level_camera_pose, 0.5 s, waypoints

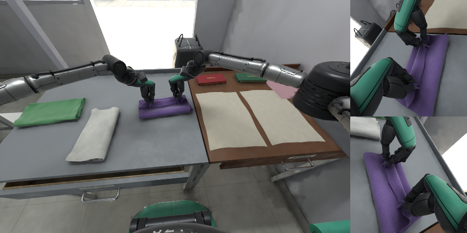R 12 410 458, -1 98 -18, -81 10 58, 0, tips 12 36 125, 17 49 125, 4 51 126, -13 47 122, -28 49 109. L -113 408 424, 5 99 -16, -56 -11 -82, 0, tips 14 -39 125, 22 -51 126, 3 -52 126, -13 -47 122, -27 -49 110. Base. Head -5 42. Camera 1264, 1 78 63, 100 -1 0
R503602365499598482419510558000t500500500i500500500m500500500r500500500l500500500 L472602356505599484444489418000t500500500i500500500m500500500r500500500l500500500 B500500500 E500500

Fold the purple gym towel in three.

R504599358499598481419510557000t507533485i502487494m501491495 L473599349505599483444489418000t504470486i497517492m502508496r500499500 E500501
